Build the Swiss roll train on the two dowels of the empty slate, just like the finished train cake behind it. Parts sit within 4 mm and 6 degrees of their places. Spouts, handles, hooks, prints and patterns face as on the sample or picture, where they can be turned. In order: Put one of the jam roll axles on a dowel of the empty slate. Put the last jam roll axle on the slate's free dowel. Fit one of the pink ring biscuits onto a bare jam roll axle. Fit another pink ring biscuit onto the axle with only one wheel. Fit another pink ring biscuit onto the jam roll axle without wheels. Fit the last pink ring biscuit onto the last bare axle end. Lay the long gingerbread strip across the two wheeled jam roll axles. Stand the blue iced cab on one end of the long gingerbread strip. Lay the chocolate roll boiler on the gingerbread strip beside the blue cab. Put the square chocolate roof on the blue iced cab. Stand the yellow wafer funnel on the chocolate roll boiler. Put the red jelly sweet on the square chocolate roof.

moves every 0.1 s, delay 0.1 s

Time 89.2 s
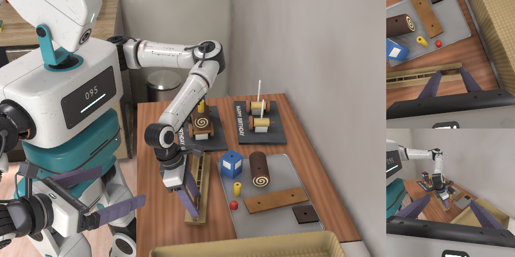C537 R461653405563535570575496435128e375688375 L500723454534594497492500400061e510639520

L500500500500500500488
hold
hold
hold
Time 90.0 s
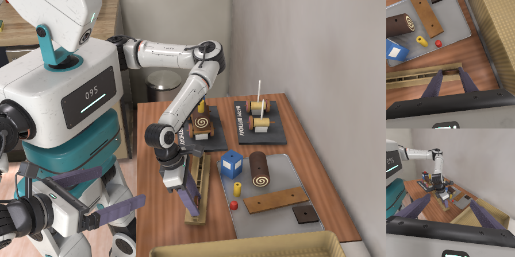C537 R461653405563535570575496435128e375688375 L500723454534594497492500400051e510639520

hold
hold
hold
hold
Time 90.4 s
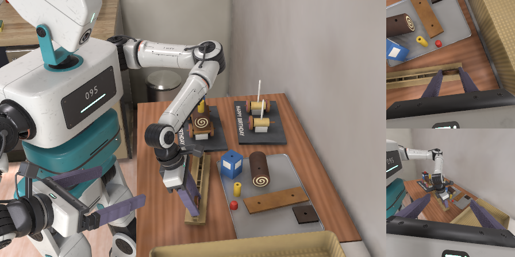C537 R461653405563535570575496435128e375688375 L500723454534594497492500400051e510639520

hold
hold
hold
hold
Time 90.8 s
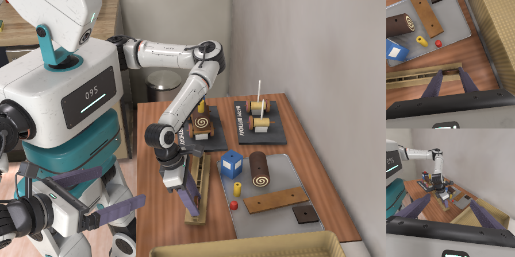C537 R461653405563535570575496435128e375688375 L500723454534594497492500400051e510639520

hold
hold
hold
hold
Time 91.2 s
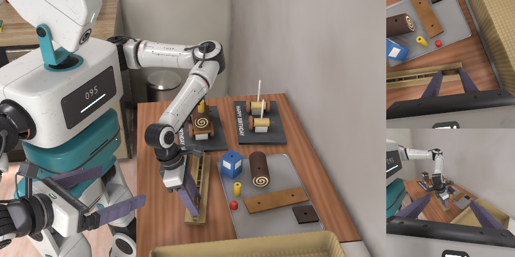C537 R461653405563535570575496435128e375688375 L500723454534594497492500400051e510639520

hold
hold
hold
hold
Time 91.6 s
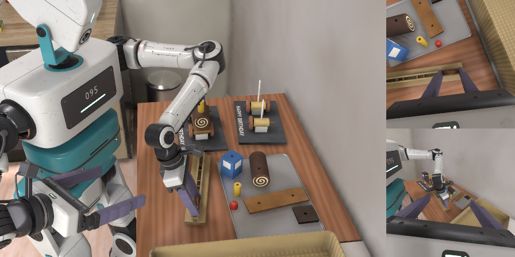C537 R461653405563535570575496435128e375688375 L500723454534594497492500400051e510639520

hold
hold
L500494500
L500488500
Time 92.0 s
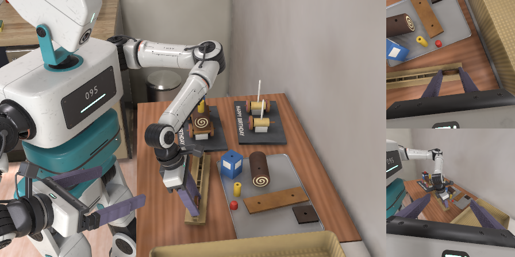C537 R461653405563535570575496435128e375688375 L500723454534594497492500400051e510638520

L501481501
L502476502
L505468507
L510462513
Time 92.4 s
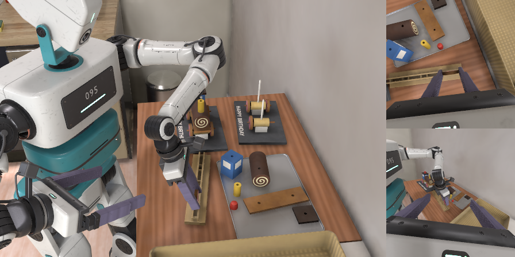C537 R461653405563535570575496435128e375688375 L500714455534594497492500400051e510633523

L518463522500499500500
L525469531
L530478537
L532486540501499500500e502493548
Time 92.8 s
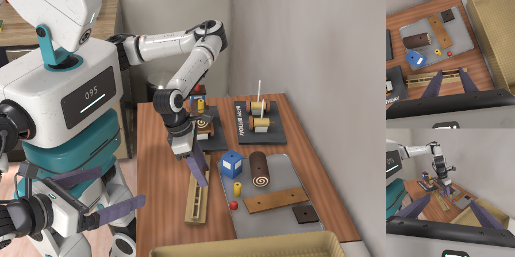C537 R461653405563535570576496435128e375688375 L509699465534594497493499400051e512627540

L533492541
L533495541500499499500
L534498542500499499500
L534500542501499500500
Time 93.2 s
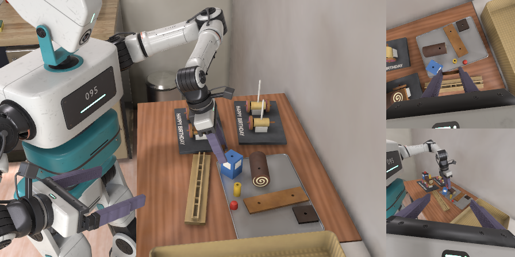C537 R461653405563535570576496435128e375689375 L523696483534594497494499400051e511628562

L534500542501499500500
L534500542
L533500542500498500500e487508536
L533499542e486507532
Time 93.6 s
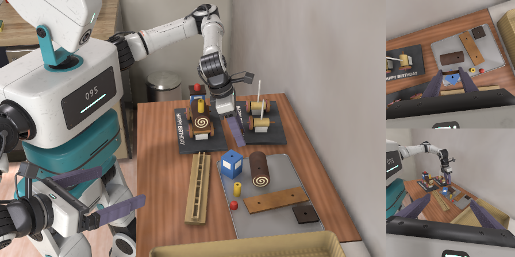C537 R461653405563535570575496435128e375688375 L538696502534594498495500400051e506632580

L534499541e486508529
L534499542501499499500e486508526
L533500542e487508522
L533500541e488508519
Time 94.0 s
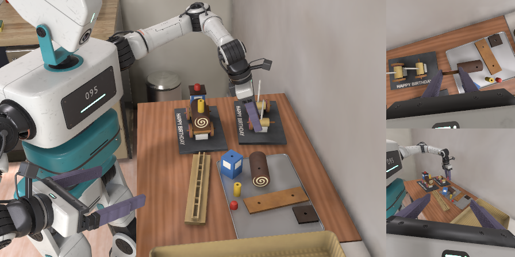C537 R461653405563535570575496435128e375689375 L553696520534594499497500400051e500636592

L532502540500499500500e490507515
L530505538e491505512
L528510536500499499500
L526514534500499499500
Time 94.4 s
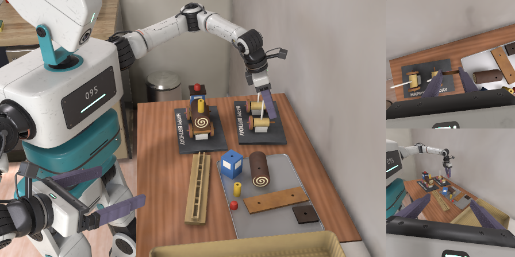C537 R461653406563535570575496435128e375689375 L566697538534594499498500400051e496639597

L522521531
L518526526
L513531520501499499500
L508533514
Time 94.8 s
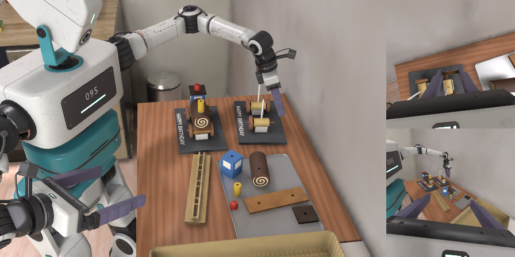C537 R461653405563535570575496435128e375689375 L575707550534594499499500400051e495643599

L503532508
L500529505
L497521502
L495513501499500500500
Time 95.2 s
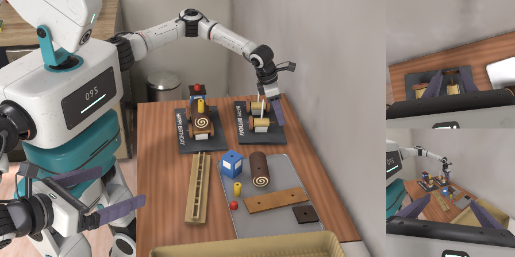C537 R461653405563535570575496435128e375689375 L576721554534594500499501400051e495645600

L496505500
L497502500
hold
hold
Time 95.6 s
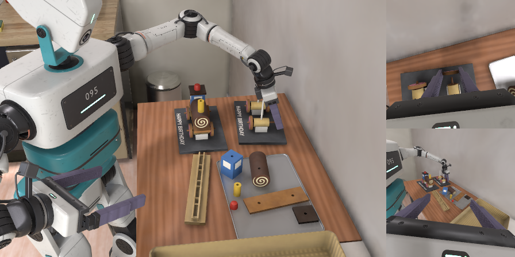C537 R461653405563535570575496435128e375689375 L575723554534594499499500400051e494646601

hold
hold
hold
hold
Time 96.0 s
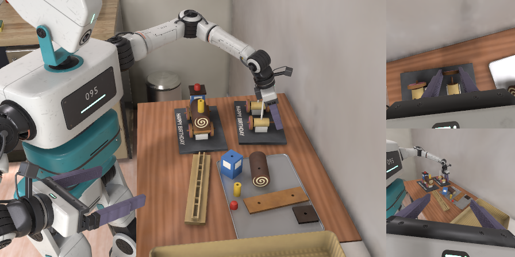C537 R461653405563535570575496435128e375689375 L575723554534594499499500400051e494646601

hold
hold
hold
hold
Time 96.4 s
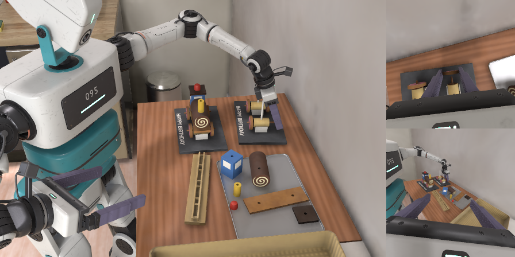C537 R461653405563535570575496435128e375689375 L575723554534594499499500400051e494646601

L497500500501499500500
L494500500501498501500
L492499500
L492499500
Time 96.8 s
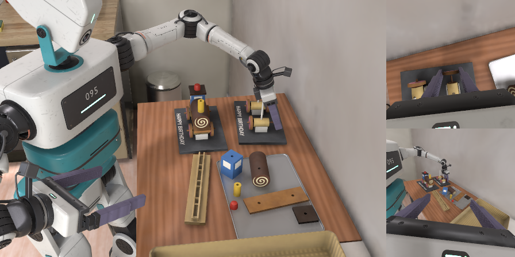C537 R461653405563535570575496435128e375689375 L573723554533594501501500400051e493646601

L492500500
L493500500
L493501500
L494501500500500500510
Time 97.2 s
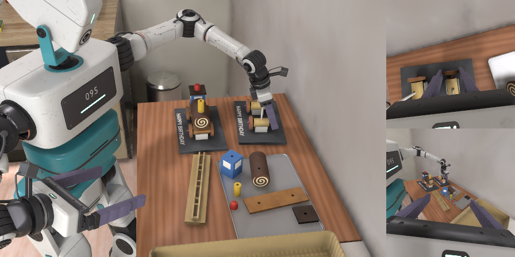C537 R461653405563535570575496435128e375689375 L570723554534594501501501400051e492646603

L496501500
hold
hold
hold
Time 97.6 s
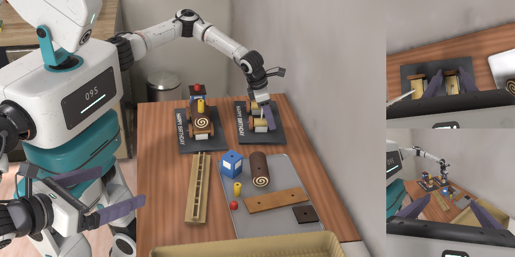C537 R461653405563535570575496435128e375689375 L568723554534594501501501400061e491646603

hold
hold
hold
hold
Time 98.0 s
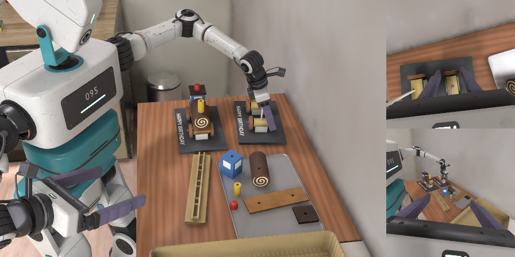C537 R461653405563535570575496435128e375689375 L568723554534594501501501400061e491646603

hold
hold
hold
hold
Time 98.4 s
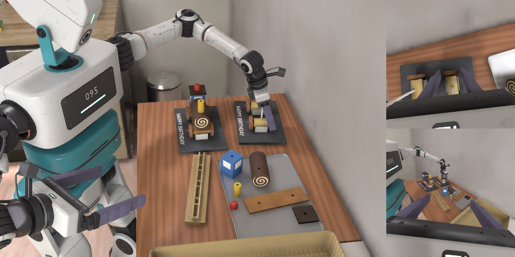C537 R461653405563535570575496435128e375689375 L568723554534594501501501400061e491646603

L500495500
L500488500
L500478499
L499469497
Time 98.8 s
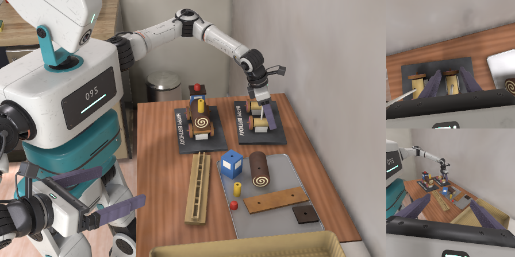C537 R461653405563535570575496435128e375689375 L568719554534594501501501400061e491646604

L499461490500499500500e503489496
L499458481500498500500
L497468467500497500500
L496482455500496500509
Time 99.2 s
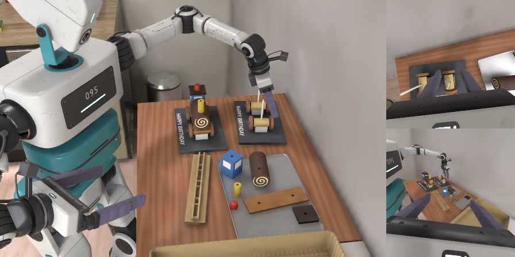C537 R461653405563535570575496435128e375688375 L568703547534594501503500400061e494641600

L496496449500496500500
L495505447500496500500
L495509447500495500500e523490461
L495508446500495500500e522492457
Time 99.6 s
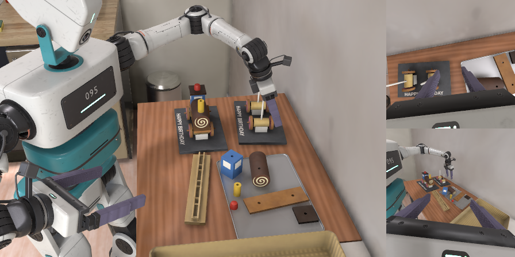C537 R461653406563535570575496435128e375688375 L566702525534594504509500400070e505637585

L495507446500496500500e520495454
L495509446499496500500
L496508446499496500500
L495508447499496500500
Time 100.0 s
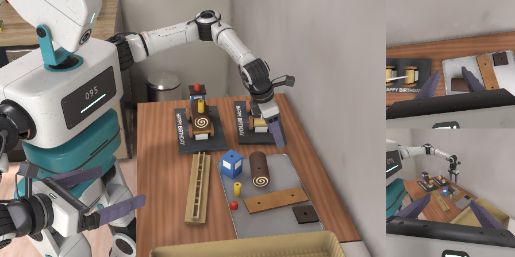C537 R461653405563535570575496435128e375688375 L564705502533594506517500401070e513636564

L495508447500496499500
L495509448500495499500
L496513451499496499500
L497518457499497499500
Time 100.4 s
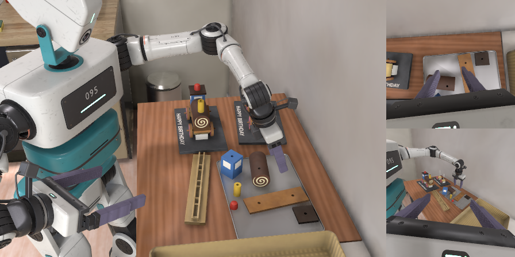C537 R461653405563535570575496435128e375688375 L562709479533594509524501403070e515638541

L497525469500498500500
L498529480500498500500
L500524490
L500516496
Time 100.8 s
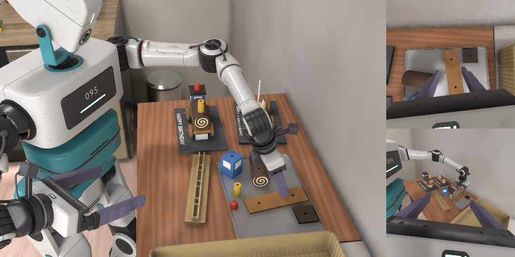C537 R461653405563535570575496435128e375688375 L561720467532594510527501404070e513645529

L500508499
hold
hold
hold
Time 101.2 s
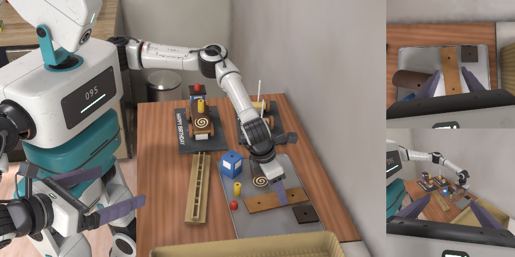C537 R461653405563535570575496435128e375688375 L561723466533594510527500404070e513646529

hold
hold
hold
L500503500
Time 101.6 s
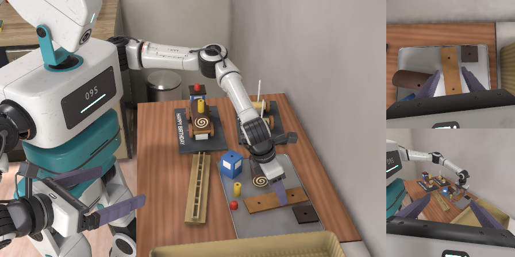C537 R461653405563535570575496435128e375688375 L561723466533594510527500404070e513646529

L500507500
L499512500
L499513500
L500511500
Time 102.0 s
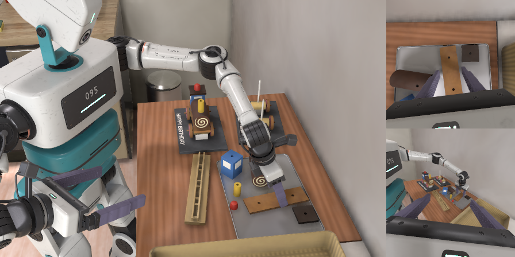C537 R461653405563535570575496435128e375688375 L560727466533594510527500404070e513648529

L501507500
hold
L500501500
L500500500500500500486
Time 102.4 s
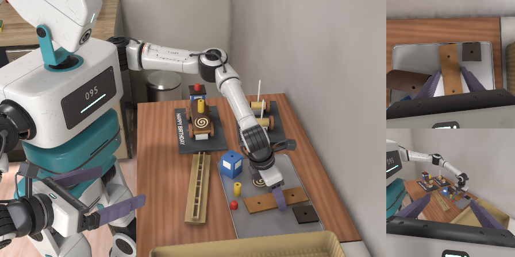C537 R461653405563535570575496435128e375688375 L561729466533594510527500404070e513649528

hold
hold
hold
hold
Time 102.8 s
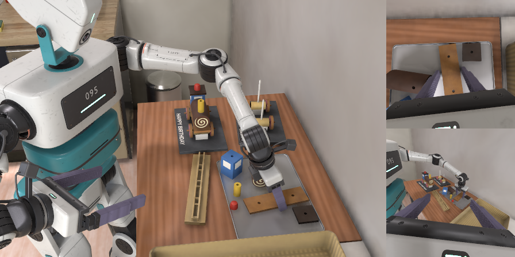C537 R461653405563535570575496435128e375688375 L561729466533594510527500404058e513649528

hold
hold
hold
hold
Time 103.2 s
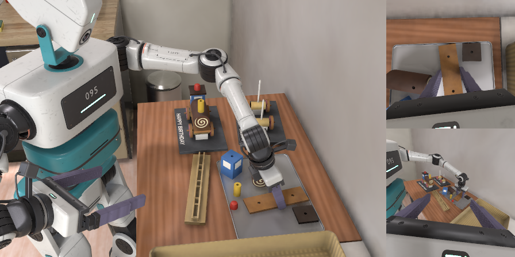C537 R461653405563535570575496435128e375688375 L561729466533594510527500404058e513649528

hold
hold
hold
hold
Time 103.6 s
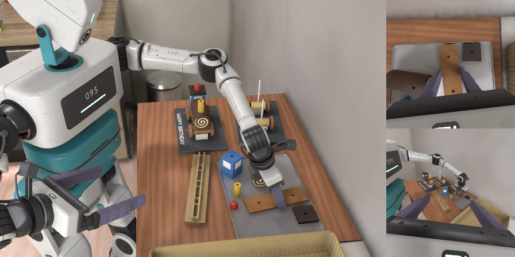C537 R461653405563535570575496435128e375688375 L561729466533594510527500404058e513649528

hold
hold
hold
hold
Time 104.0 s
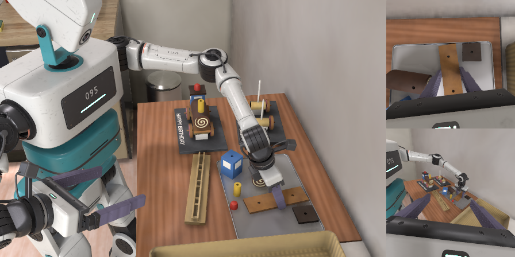C537 R461653405563535570575496435128e375688375 L561729466533594510527500404058e513649528

hold
hold
hold
hold
